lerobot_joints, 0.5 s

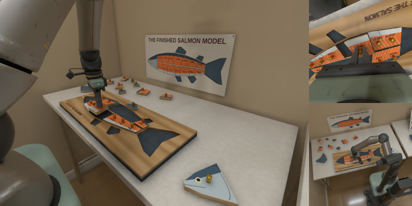R joints -7 38 47 113 -39 46 -91, 380 324 886, 0 0 -100, 23 97 0, 12. Torso joints 504. Base. Camera 108 -300 1172, 64 64 -42, 70 -71 -2
{"j1.pos": -7.1, "j2.pos": 37.8, "j3.pos": 46.8, "j4.pos": 112.9, "j5.pos": -38.7, "j6.pos": 46.0, "j7.pos": -90.6, "grip.pos": 11, "t1.pos": 503.6, "forward.pos": 0.0, "left.pos": 0.0, "turn_left.pos": 0.0}

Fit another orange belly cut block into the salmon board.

{"j1.pos": -8.0, "j2.pos": 38.9, "j3.pos": 45.6, "j4.pos": 113.2, "j5.pos": -39.9, "j6.pos": 44.7, "j7.pos": -89.7, "grip.pos": 0, "t1.pos": 503.7, "forward.pos": 0.0, "left.pos": 0.0, "turn_left.pos": 0.0}
